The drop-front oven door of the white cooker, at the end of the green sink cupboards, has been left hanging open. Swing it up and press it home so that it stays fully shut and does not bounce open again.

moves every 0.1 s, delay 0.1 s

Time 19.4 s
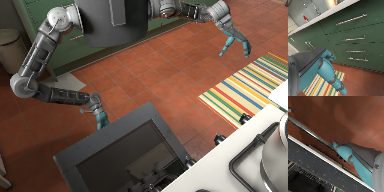C547 R459738403559495419503600495000t562597578i523583606m505584611r487581606e368660417 L613654461503598480402507518096t515512623i521394624m504394625r487393622e586650557

R514443480501498500500t502495507r500491497
R516444478t502494507e490471487
R518444476i500492497
R520444474500497500500t503493507i500492496r501492498
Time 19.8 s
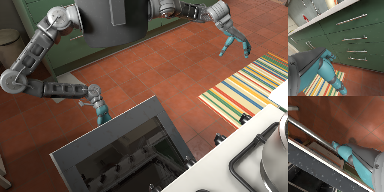C547 R464716396558496419503600497000t563597579i523582605m505584611r486579605e365651412 L613654461503598480402507518096t515512623i521394624m504394625r487393622e586650557

R522445471t503493508i500492496
R523446469500497500500
R524448467t503493508i500492497
R526449465
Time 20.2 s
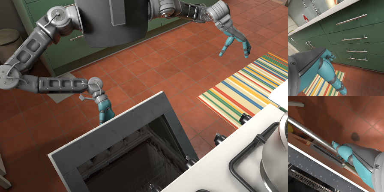C547 R472697386558497419502600498000t565596579i523580605m505584611r487576605e366642407 L613654461503598480402507518096t515512623i521394624m504394625r487393622e586650557

R527451464e511473483
R528452462500497500500r500497499
R530454460
R532455458t501493508r500498499
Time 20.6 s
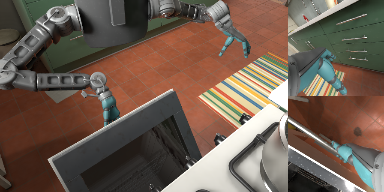C547 R481680374558498418502600498000t566596579i523579604m505584611r487576605e371633401 L613654461503598480402507518096t515512623i521394624m504394625r487393622e586650557

R533458456i500495498
R534460455500497500500t501493508r500499500
R535462454
R535465453t500493508i499497498r499501500
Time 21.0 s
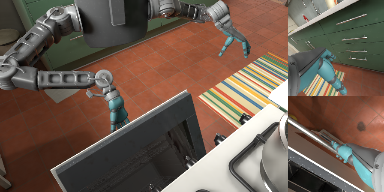C547 R492665358558499419501600499000t566595580i524578604m505584611r487575605e380626395 L613654461503598480402507518096t515512623i521394624m504394625r487393622e586650557

R536467452499497500500
R536470452t500494507i499498499r499502500
R537473452r500502500
R537476452500497500500t501495506i500498499
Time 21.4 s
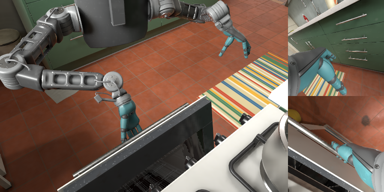C547 R505654341558499419501600499000t565594581i523578604m505584611r486577605e393620391 L613654461504598480402507518096t515512623i521394624m504394625r487393622e586650557

R536479454i500499499
R534482456500498500500t500496505r500501500
R530486461t500497504
R526490467r501500500e531493498
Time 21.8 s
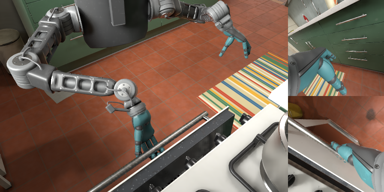C547 R518647324559499419500600499000t565594582i523580605m505584611r486579606e407617388 L613654460504598480402507518096t515512623i521394624m504394625r487393622e586650557

R521492473t499498503i500498498e527493501
R517494478t499498502
R514496484
R510498488502499501500t500499501
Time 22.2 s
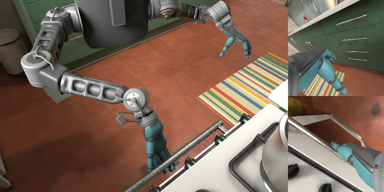C547 R526644313560498420501600498000t564593583i523582606m505584611r487580607e418615389 L614654460504598480402507518096t515512623i521394624m504394625r487393622e586650557

R507499492r500497499
R505500495i500495497
R504500495t501500500i500494497r500496498
R506500492t501500499
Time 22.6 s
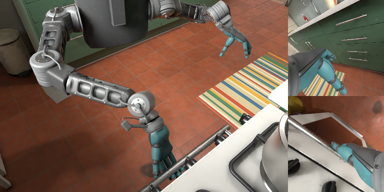C547 R529644310560499420501600499000t564594582i523581605m505584611r487579606e424615389 L613654460503598480402507518096t515512623i521394624m504394625r487393622e586650557

R507499491t501500499r500497499
R507499491r500499500
R506499491r500501501
Ri500503502
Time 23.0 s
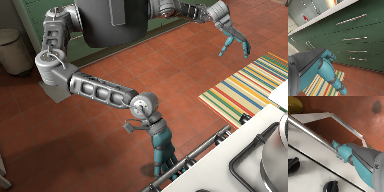C547 R531644308559501420500600501000t565597577i523577603m505584611r487577605e428615390 L613654461503598480402507518096t515512623i521394624m504394625r487393622e586650557

Rt500497505
hold
R504499494
R502503497t500496506i500501500
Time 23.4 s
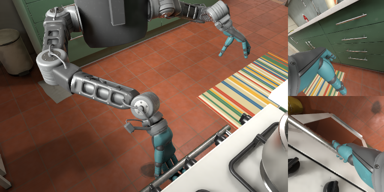C547 R531644308559501419500600501000t565597577i523580605m505584611r487578606e428615390 L613654461503598480402507518096t515512623i521394624m504394625r487393622e586650557

R499509500
R497517502t499496506
R496523504
R491523511t499500501
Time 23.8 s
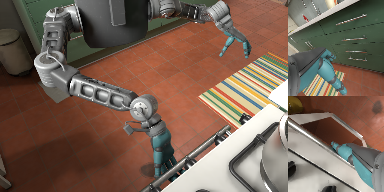C547 R530649309560500420500600500000t564593584i523580605m505584611r487578606e425618390 L613654460504598480402507518096t515512623i521394624m504394625r487393622e586650557

R485517518t500502497
R478510526t500503496
R473504533
R468502539e456496499
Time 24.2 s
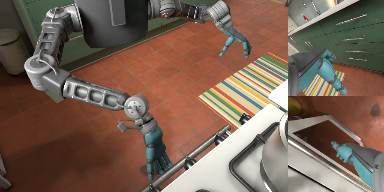C547 R522654319560500420500600500000t564595580i523580605m505584611r487578606e412620388 L613654460503598480402507518096t515512623i521394624m504394625r487393622e586650557

R465502543
R465501544
R467501542
R473501535
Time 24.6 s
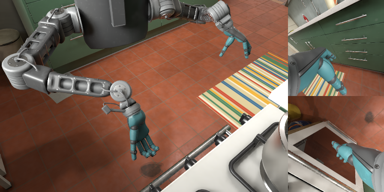C547 R508654337560500420500600500000t564596580i523580605m505584611r487578606e395619390 L613654460503598480402507518096t515512623i521394624m504394625r487393622e587651556

R480501525
R488501514
R495501506
hold
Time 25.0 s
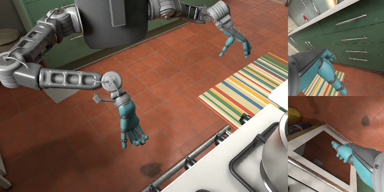C547 R502654344560500420500600500000t564596580i523580605m505584611r487578606e388619392 L613654460503598480402507518096t515512623i521394624m504394625r487393622e587651556

hold
hold
hold
hold
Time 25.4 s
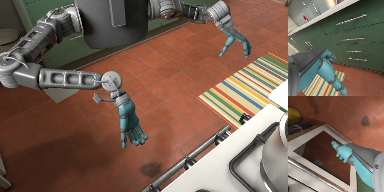C547 R502654344560500420500600500000t564596580i523580605m505584611r487578606e388619392 L613654460504598480402507518096t515512623i521394624m504394625r487393622e587651556

hold
hold
hold
hold
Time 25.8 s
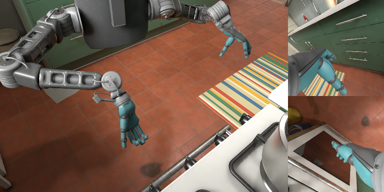C547 R502654344560500420500600500000t564596580i523580605m505584611r487578606e388619392 L613654460504598480402507518096t515512623i521394624m504394625r487393622e587651556

done
